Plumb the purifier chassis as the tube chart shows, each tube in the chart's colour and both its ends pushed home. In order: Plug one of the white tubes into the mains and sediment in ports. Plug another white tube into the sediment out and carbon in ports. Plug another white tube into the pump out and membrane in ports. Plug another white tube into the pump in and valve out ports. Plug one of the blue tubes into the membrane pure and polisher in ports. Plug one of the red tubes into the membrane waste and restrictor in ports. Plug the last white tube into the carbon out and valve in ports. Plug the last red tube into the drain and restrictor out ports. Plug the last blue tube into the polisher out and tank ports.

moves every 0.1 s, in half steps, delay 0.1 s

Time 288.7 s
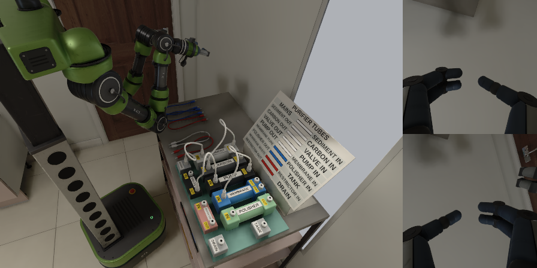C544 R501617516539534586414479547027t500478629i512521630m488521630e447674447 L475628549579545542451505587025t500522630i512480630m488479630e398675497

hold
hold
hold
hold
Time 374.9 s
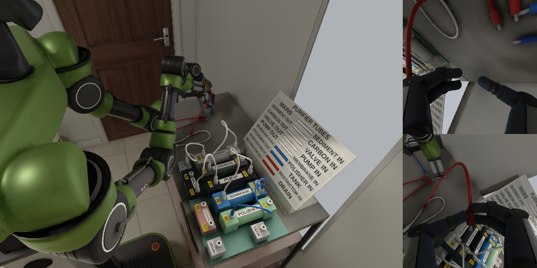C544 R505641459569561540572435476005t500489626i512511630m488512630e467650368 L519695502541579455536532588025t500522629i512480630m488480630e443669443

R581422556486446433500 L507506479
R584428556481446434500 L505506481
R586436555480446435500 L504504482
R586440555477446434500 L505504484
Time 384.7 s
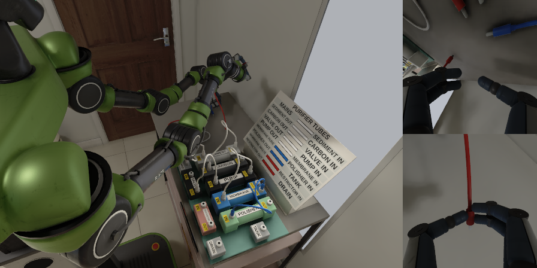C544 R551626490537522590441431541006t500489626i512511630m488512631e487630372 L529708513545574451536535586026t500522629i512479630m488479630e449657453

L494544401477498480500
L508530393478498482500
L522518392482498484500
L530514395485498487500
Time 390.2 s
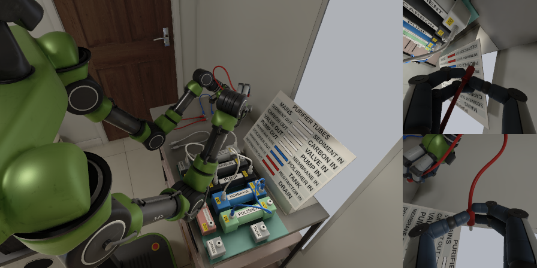C544 R546630432535512593501401512003t500491624i512511630m488512632e489670337 L546669456559566453548518586000t500506626i512485632m488502626e448677423

R470524354525504542500 L516408374521506491500
R468526355526506540500 L516416368521506491500
R464532356528506542500 L519428361522508493500
R459538360529508541500 L519440356522510493500
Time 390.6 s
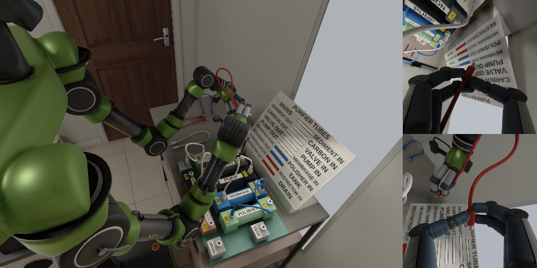C544 R541634410536507593523403499003t500491624i512511630m488512632e485680321 L549655436560568459552505585000t500506626i512485632m488502626e452677415

R454544363529510541500 L524456352523512497500
R448550368531512539500 L527472349521514501500
R443560377532516538500 L537488352517520509500
R439568386534518537500 L545500359512526519500
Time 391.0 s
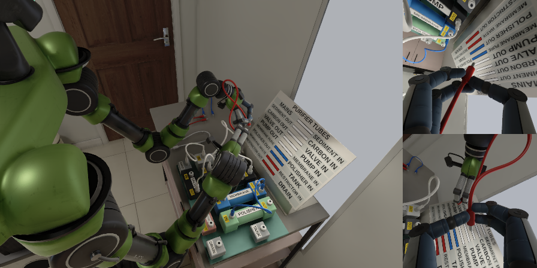C544 R534642389541500591542411481003t500491624i512511630m488512632e469689302 L553650413558573463558495582000t500506626i512485632m488502626e458676405

R432576396535520536500t500517489i500482489m500480486 L554516367508534529500
R427584407537520537500t500514492i500485491m500482489 L558530379501540537500
R425592419536518540500t500512494i500486492m500484490 L557550395493546543500
R422598429535516541500t500512493 L551566412487550548500
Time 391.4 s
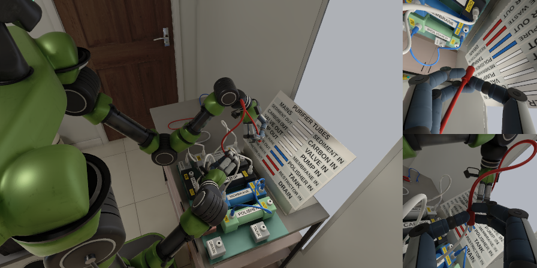C544 R524655374551492586556427461004t500491625i512511631m488512632e439690284 L562655393535582456573506568000t500506626i512485632m488502626e469669399

R419604439534514544500 L534586433480554549500
R420608446533512545500 L516602452474556545500
R421612450533510545500 L498612471471552538500
R423614453533508545500 L486616485471546531500
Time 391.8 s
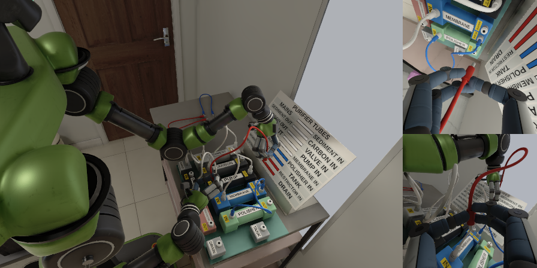C544 R512671364558490581568451445004t500491625i512511631m488512632e414681273 L565669384499581441585532542000t500506626i512485632m488502626e477662400

R427612458532506544500 L484612495478532520500
R432604462529504541500 L486604498
R442590464525504536500 L492586499
R451576470523504530500 L496568501
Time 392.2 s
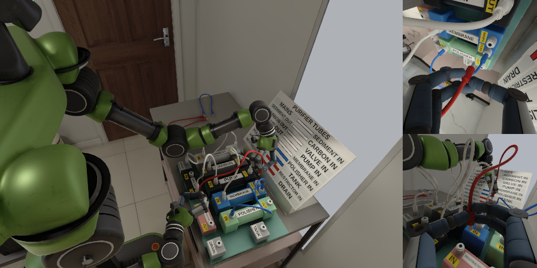C544 R501688358563492577574477437004t500491625i512511631m488512632e402674268 L563686383483574435586544527000t500506626i512485632m488502626e476662402

R463556475517502522500 L498550501
R474540482512502516500 L498538501
R484522489 L498524501
R489512496 L497514500
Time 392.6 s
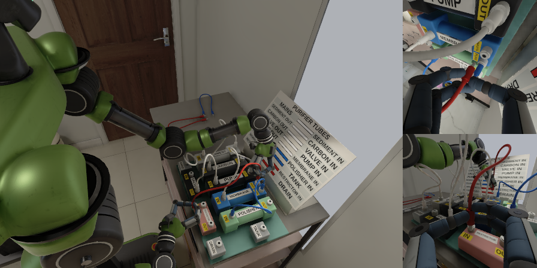C544 R497696355565492576575490435004t500491625i512511631m488512632e399671267 L563693383483574435586544527000t500506626i512485632m488502626e474664402

R493504498501500502500
hold
R497500500
hold
L498498501
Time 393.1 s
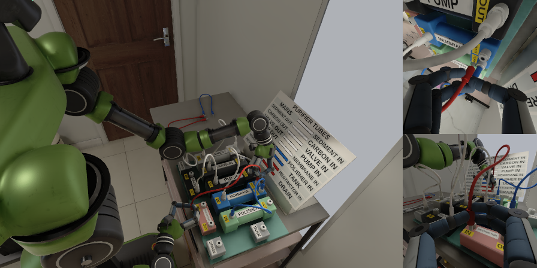C544 R496696354565492576575491435004t500491625i512511631m488512632e399671267 L563694383483574435586543527000t500506626i512485632m488502626e474664402

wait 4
R497500502 L497500502
R498500504
hold
hold
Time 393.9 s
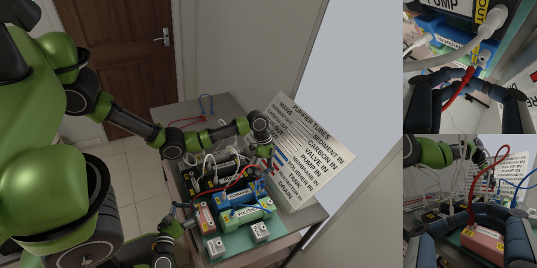C544 R496696355565492576575491435004t500491625i512511631m488512632e399671266 L563694383483574435586543527000t500506626i512485632m488502626e474664402

hold
L501500502507500499500
L505502504515500496500
L508502504519500495500
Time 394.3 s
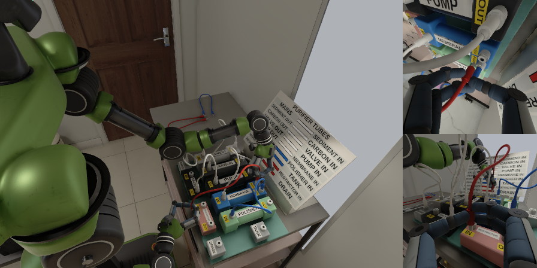C544 R496696355565492576575491435004t500491625i512511631m488512632e399671266 L563695383483575436586543528000t500506626i512485632m488502626e474664402

L508502504519500495500
hold
L503500500508500497500
hold
